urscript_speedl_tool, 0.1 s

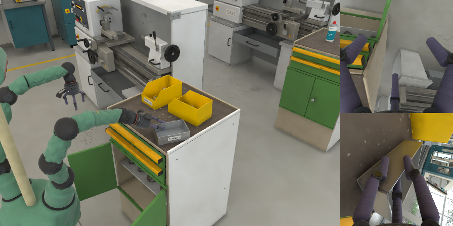R -55 988 1361, 84 47 25, 25 -76 60, 29. L -583 967 1551, 0 100 0, -98 0 19, 102. Camera 1707, -1 55 83, 100 1 0

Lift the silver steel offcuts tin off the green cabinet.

speedl(in_tool([0.000, 0.000, 0.000, 0.00, 0.00, 0.00]), a=5) # right
rq_move(255) # right
speedl(in_tool([0.000, 0.000, 0.000, 0.00, 0.00, 0.00]), a=5) # left
rq_move(0) # left
